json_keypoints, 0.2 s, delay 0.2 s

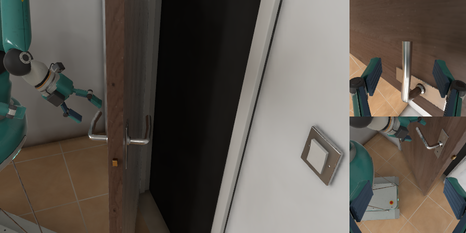R 434 -162 1230, 1 78 -63, 100 -3 -2, 96. L 469 111 1044, 61 37 -70, 66 25 71, 72. Camera 998 -710 1779, -25 75 -61, 92 37 8
{"right": {"points": [433.3, -255.8, 1305.3, 376.2, -160.8, 1231.2, 492.1, -163.9, 1228.6]}, "left": {"points": [395.7, 65.7, 1127.6, 499.3, 121.9, 1076.2, 438.1, 99.1, 1010.9]}}

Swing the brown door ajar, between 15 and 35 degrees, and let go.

{"right": {"points": [432.8, -255.7, 1305.5, 375.9, -160.7, 1231.3, 491.8, -163.9, 1228.9]}, "left": {"points": [358.8, 43.4, 1169.8, 470.2, 102.5, 1126.6, 393.3, 73.6, 1044.7]}}
